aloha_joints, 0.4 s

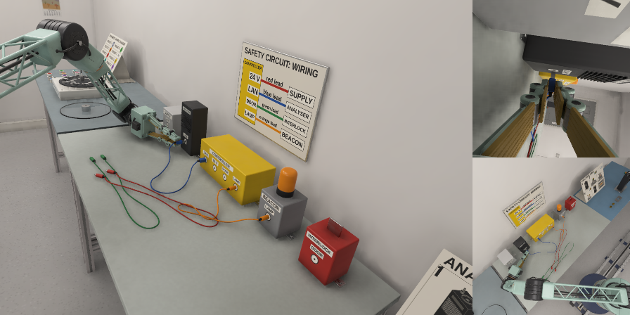R joints -10 71 72 -70 99 55, 898 -166 53, -20 -98 -9, -2 -8 100, 12. Torso joints 49. Base. Camera -106 -872 626, 82 34 -46, 43 -90 11
[-0.173, 1.237, 1.249, -1.215, 1.729, 0.959, 0.07, 0.049, 0.000, 0.000, 0.000]

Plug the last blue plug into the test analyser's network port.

[-0.169, 1.243, 1.237, -1.226, 1.727, 0.952, 0.00, 0.049, 0.000, 0.000, 0.000]
